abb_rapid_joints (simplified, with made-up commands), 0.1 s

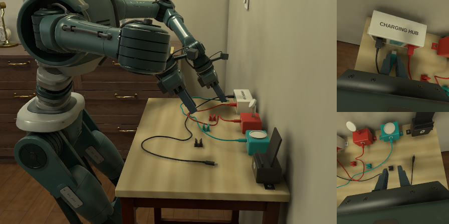R joints 90 44 -104 141 -133 85 98, 377 -133 135, 52 2 -85, 4 -100 1, 27. L joints 84 49 -112 112 -137 57 80, 499 200 40, 51 -2 -86, -3 -100 1, 15. Torso joints 372. Base. Camera 358 -1059 496, -5 92 -38, 100 4 -2
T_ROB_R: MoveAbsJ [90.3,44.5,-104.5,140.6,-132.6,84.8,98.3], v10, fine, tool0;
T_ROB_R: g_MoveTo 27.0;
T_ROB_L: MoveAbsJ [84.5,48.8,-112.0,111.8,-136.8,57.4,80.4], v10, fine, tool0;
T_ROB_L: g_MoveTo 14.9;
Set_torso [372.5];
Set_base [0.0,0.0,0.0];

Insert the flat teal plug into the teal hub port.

T_ROB_R: MoveAbsJ [90.2,44.5,-104.5,140.6,-132.6,84.9,98.4], v10, fine, tool0;
T_ROB_L: MoveAbsJ [84.1,47.1,-111.0,108.7,-136.1,57.3,80.4], v150, fine, tool0;
T_ROB_L: g_MoveTo 0.0;
